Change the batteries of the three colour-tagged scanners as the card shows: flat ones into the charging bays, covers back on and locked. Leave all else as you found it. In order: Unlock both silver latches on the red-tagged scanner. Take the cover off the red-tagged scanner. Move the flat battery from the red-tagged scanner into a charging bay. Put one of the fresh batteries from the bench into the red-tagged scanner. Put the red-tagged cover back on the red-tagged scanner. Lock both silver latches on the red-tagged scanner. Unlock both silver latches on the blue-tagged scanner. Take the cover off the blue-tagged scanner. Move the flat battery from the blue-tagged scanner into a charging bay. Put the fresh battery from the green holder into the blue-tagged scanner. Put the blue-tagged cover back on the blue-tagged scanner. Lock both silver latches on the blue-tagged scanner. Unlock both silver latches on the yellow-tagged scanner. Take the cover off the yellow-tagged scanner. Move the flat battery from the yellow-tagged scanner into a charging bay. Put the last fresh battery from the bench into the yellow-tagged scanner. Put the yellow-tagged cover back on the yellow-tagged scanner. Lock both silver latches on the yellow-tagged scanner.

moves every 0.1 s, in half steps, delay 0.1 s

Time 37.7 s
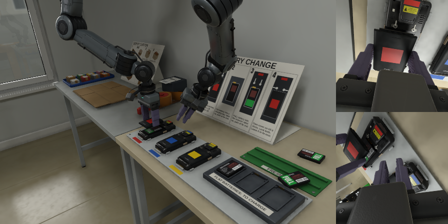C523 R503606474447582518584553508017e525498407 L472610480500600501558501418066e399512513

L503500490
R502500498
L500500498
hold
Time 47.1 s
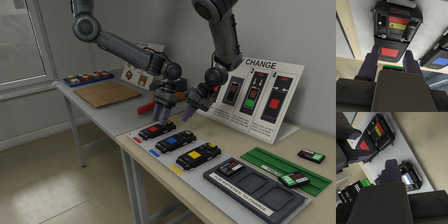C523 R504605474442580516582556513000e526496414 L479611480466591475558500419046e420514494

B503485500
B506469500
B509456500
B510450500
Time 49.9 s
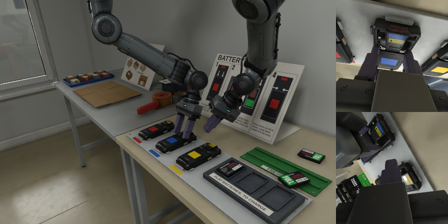C523 R523605447442580516582556513000e545496388 L500615457465590476557500418046e445514470

L500500500500500500491
hold
hold
hold
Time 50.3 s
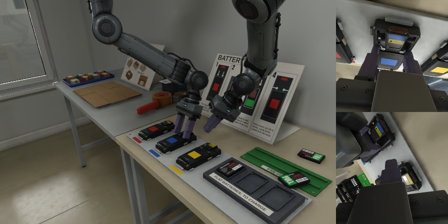C523 R523605447442580516582556513000e545496388 L500615457465591476557500418046e445514470

hold
hold
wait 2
L500496498500500500540
L500490498500500500540
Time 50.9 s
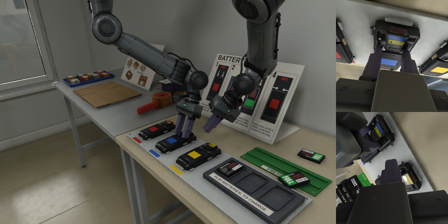C523 R523605447442580516582556513000e545496388 L500614457465591476557500418037e444514470

L498488498504500496540
R498500502 L492490497507500491540
R493502507 L479498490514500481531
R483506514 L472504482523500468500
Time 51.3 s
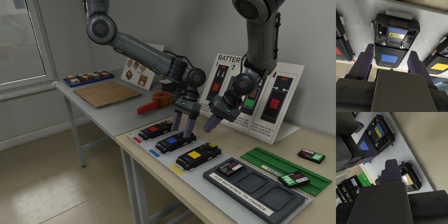C523 R523605448442580516582556513000e544496389 L499612456473594481557500418077e436514471

R459512534 L466506477527500461500
R438516552 L468506475525500464500
R431518563 L476504484518500474500
R437520558 L487502493509500485500
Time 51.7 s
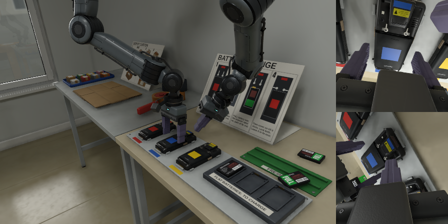C523 R511609458442580516582556513000e537499398 L492613451497600499557501418081e422513483

R456512542 L498500496503500494500
R476506522
R495504507
hold
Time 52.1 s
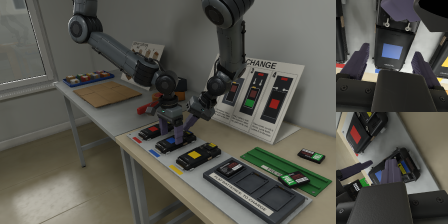C523 R505611464442580516582556513000e531499406 L492613451500600500557500418081e422513484

hold
hold
R500502500 L500502500
R500504500500502500500 L500506500
R498508500 L498512500
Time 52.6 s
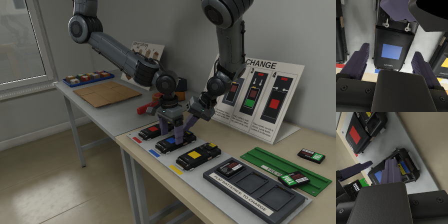C523 R505611464442580516582556513000e531499406 L492614451500600500557500418081e422513484

R500512500 L498516500
R498510502 L500514500
R500506502 L500510500
R500506500
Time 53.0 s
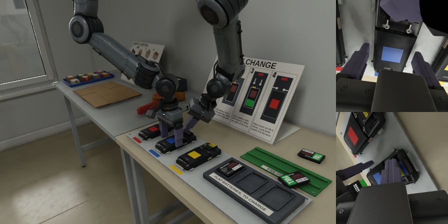C523 R505612464442580517582556512000e528499409 L492617451500600500557500418081e423513483

hold
L500500500500502500475
hold
hold
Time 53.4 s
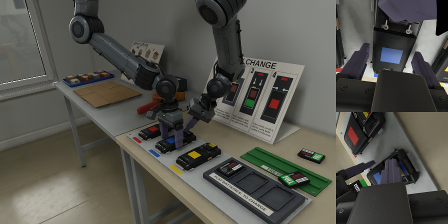C523 R505612464442580516581557512000e528499409 L491617451500600500557500418081e423513483

hold
hold
hold
hold
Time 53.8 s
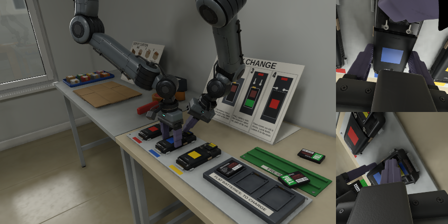C523 R505612464442580516581557512000e528499409 L491617451499600500556500417067e423513483

hold
L500498500500500498490
L500496500
L500490500
L498486502
L498484502
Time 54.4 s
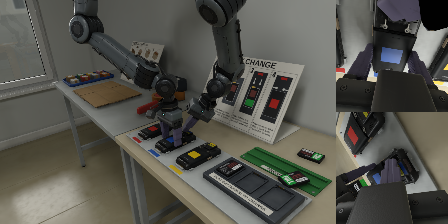C523 R505612464442580516581557512000e528499409 L492616450500600500556500417066e422513483

L498484502
R500504500 L495484509
R498502498 L490484517
R494496497500506496500 L478484540
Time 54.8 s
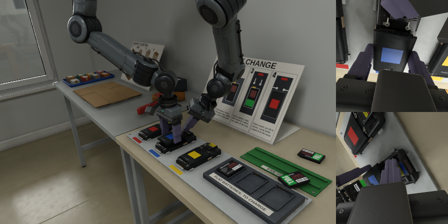C523 R505612464442580516582556512000e529499408 L491612452500600500556500417066e419512486

R491486495497514492500 L463486562
R489482491495528484500e516532390 L456492570
R489484489490540479500e493534382 L458498570
R484490481486550475540 L456500568
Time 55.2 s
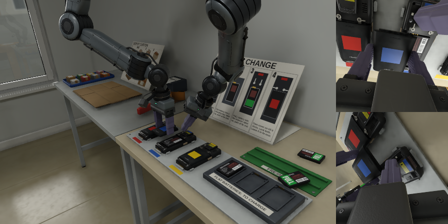C523 R503610464450584520586551502000e532503393 L484610463500600500556500417066e410509490

R478496478481560470540 L456500570
R471502472475566468540 L465500559
R469506467469568473540 L477500538
R471506467468566477540 L491500517
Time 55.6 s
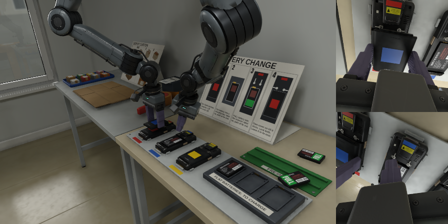C523 R498609459479595522586529457002e524509374 L475610478500600500556500417066e401505492

R473506468468558481540 L499500506
R476504474473544486527
R483502486483526491500
R493502495492512497500
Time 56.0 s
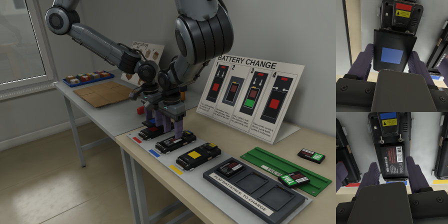C523 R492610451499600502559503419058e510514373 L474609480500600500556500417066e400504493

R500502498496504498500
hold
R498500500
hold
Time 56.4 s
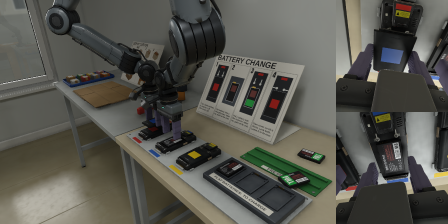C523 R492610451500600500556500417058e509514374 L474610480500600500556500417066e400504493

hold
R500504500
R500508500
R500514500e507498511
R500522502500498500500
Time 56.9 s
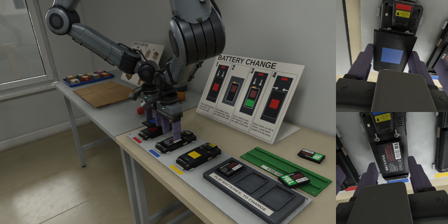C523 R492611451500600500556500417058e510514375 L474610480500600500556500417066e400504493

R502526504
R502524502
R502516498
R500510500
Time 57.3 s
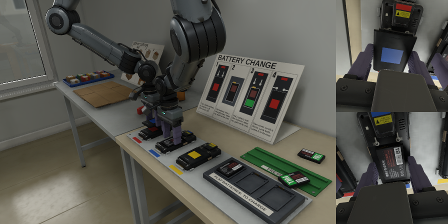C523 R492616451500600500557499418058e510514378 L474610480500600500556500417066e400504493

R500504500
hold
hold
R500500500500498500477
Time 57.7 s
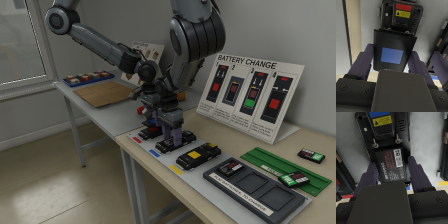C523 R492617451500600500557500418058e510514379 L474610480500600500556500417066e400504493

hold
hold
hold
hold
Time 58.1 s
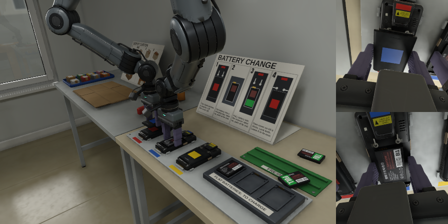C523 R492617451500600500558500418058e510514379 L474610480500600500556500417066e400504493

hold
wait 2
R500498500500500500490
R500492500
R500482500
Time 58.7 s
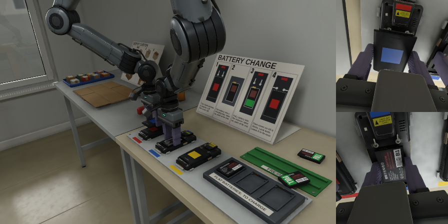C523 R492617451500600500558500418045e510514379 L474610480500600500556500417066e400504493

R500474498
R505468491
R516470478
R536480455
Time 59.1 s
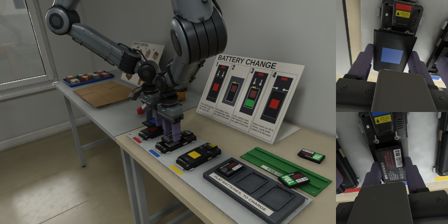C523 R492612450500600500558500418045e510514375 L474610480500600500556500417066e400504493

R556490429e532488429
R568496409e539480416
R575500401e536474412
R575500399500502502500e534468415
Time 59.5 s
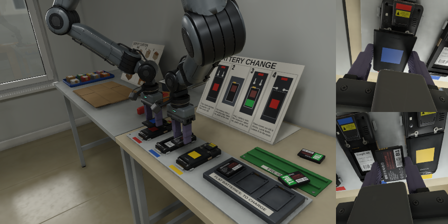C523 R505609433501600500558500418045e518510355 L474610480500600500556500417066e400504492

R575500399e535462418
R577500401e533460425
R577500399e532456429
R577500399e528454435
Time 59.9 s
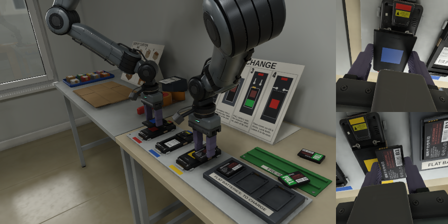C523 R522609411500600500557500418045e525501338 L474610480500600500556500417066e400504493

R575502401e525452441
R572502409e520456450
R563502420e516462460
R541500444
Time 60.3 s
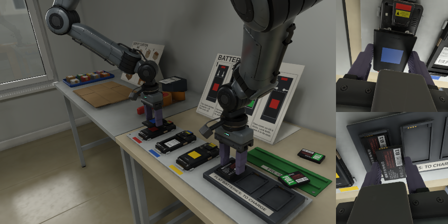C523 R536609392500600500557500418045e529493329 L474610480500600500556500417066e400504492

R521500470
R507502489
hold
hold
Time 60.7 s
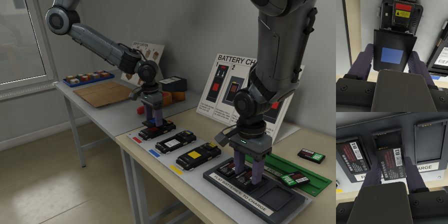C523 R542609383500600500557500418045e530490325 L474610480500600500556500417066e400504493

hold
R507500505501500492500
R515502511503500484500
R515506511502500480500
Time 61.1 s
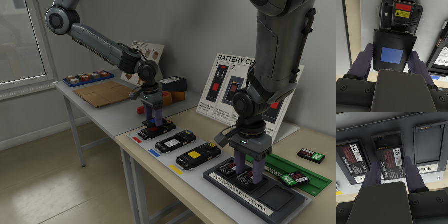C523 R544609385506600501557498418045e530490325 L474610480500600500556500417066e400504493

R515510511502500482500
R509510507503500488500
R502510502
R500508500
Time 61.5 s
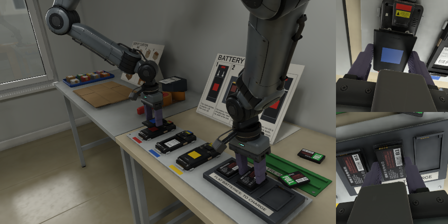C523 R546612386515599502557493418045e528491325 L474610480500600500556500417066e400504493

hold
R496502500
R494502501500500502500
R494504501499500508500
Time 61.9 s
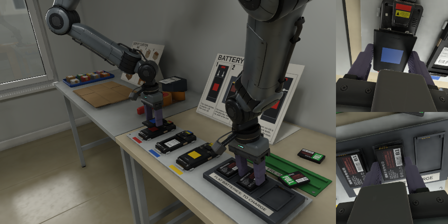C523 R545612386514599502557494418045e528491326 L474610480500600500556500417066e400504493

R500506502497500516500
R502508502498500518500
R504508500497500516500
R502506498499500510500
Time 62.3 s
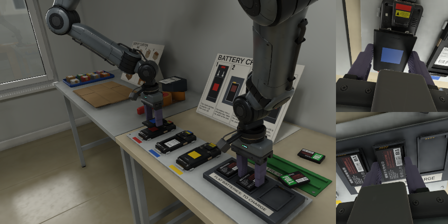C523 R545613387503600502557499418035e529492328 L474610480500600500556500417066e400504493

R502508498498500504465
R500500500500500498500
hold
hold
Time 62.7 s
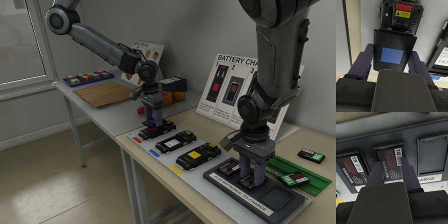C523 R545614386501600501557500418036e530493329 L474610480500600500556500417066e400504493

hold
hold
hold
hold
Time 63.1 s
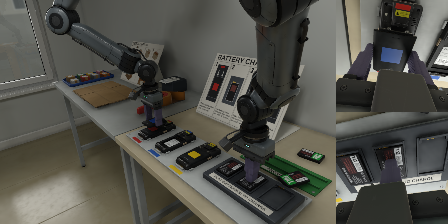C523 R546614386501600501557500418000e530493329 L474610480500600500556500417066e400504493

R500496500500500500540
R500492500500500500540
R500492500500500500540
R500492500500500500540
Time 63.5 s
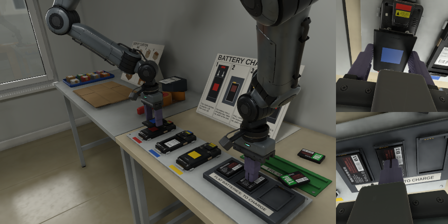C523 R545613386501600501557500418009e530492329 L474610480500600500556500417066e400504493

R500494500500500500540
R500498500500500500533
hold
hold
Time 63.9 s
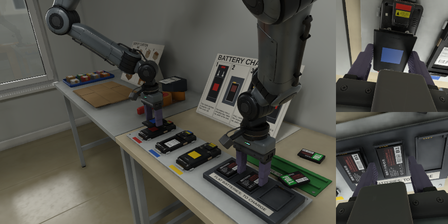C523 R546612386501600501557500418064e530492328 L474610480500600500556500417066e400504493

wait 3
R500498500
R500492500
R500490500
R508490501500502500500
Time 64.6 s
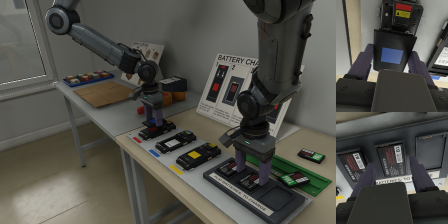C523 R545611386501600501557500418064e530492328 L474610480500600500556500417066e400504493

R518490504500506500500
R543492508500514500500
R565496512500522502500
R584498516500526502500
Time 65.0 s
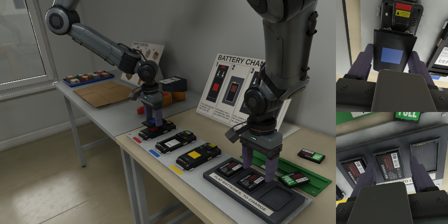C523 R552609387501600501551500414064e531491329 L474610480500600500556500417066e400504493

R588500518498528502500
R584504518498526500500
R574506517500524500500
R549506510500516500500
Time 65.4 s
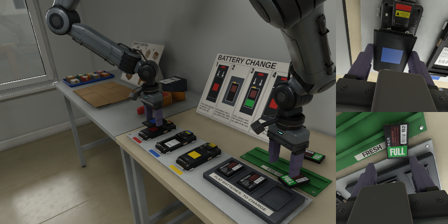C523 R571610391500600500532500405064e536494338 L474610480500600500556500417066e400504493

R526506504500508500500
R510506501500504500500
hold
hold
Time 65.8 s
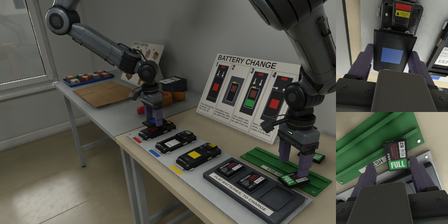C523 R576611392500600500526500403064e538496344 L474610480500600500556500417066e400504493

hold
R501504494
R503508490500502500500
R503516488
R503526490500502500500
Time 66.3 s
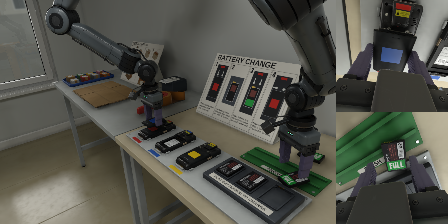C523 R576612390500600500525500403064e538496344 L474610480500600500556500417066e400504493

R502530496500502500500
R500528500
R500520500
R500510500
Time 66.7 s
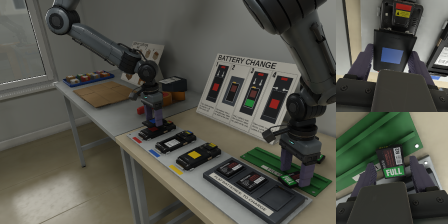C523 R577618389500600500524500403064e538498348 L474610480500600500556500417066e400504493

hold
hold
R500500498500500500471
hold
R500500500
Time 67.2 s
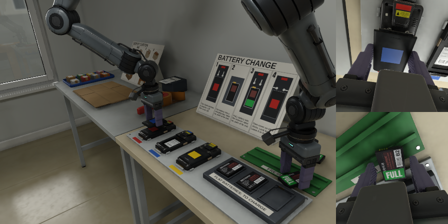C523 R577619389500600500524500403064e538498349 L474610480500600500556500417066e400504493

hold
hold
hold
hold
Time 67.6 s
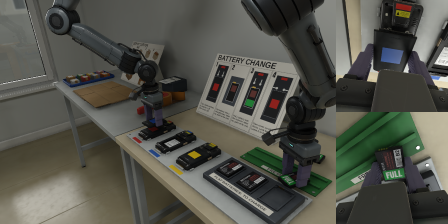C523 R577619389500600500524500403045e538498349 L474610480500600500556500417066e400504493

hold
R500496500e506494497
R500490500
R502478500
R498468500
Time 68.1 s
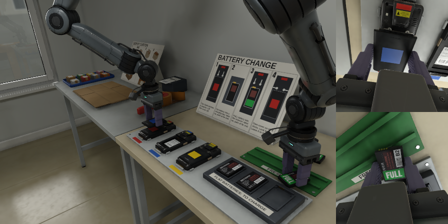C523 R577618389500600500524500403045e539497348 L474610480500600500556500417066e400504493

R492464505
R483464514500498500500
R457476532500494500500
R432488550500492500500
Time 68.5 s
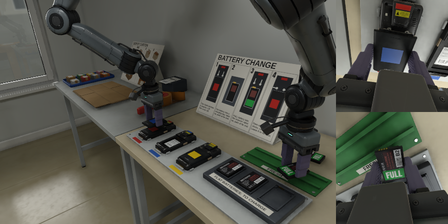C523 R574610392500600500525500403045e537495342 L474610480500600500556500417066e400504492

R413496564500490500500
R408498571500488500500e481520516
R406500573500488500500
R408500573500488500500
